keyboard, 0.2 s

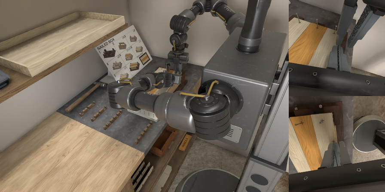R 144 657 1043, 0 100 0, 91 0 -41, 14. L 128 688 1034, 37 48 80, 91 0 -42, 1. Base. Camera 1589, -5 62 78, 100 9 0

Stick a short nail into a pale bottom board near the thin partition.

L> s1 x1
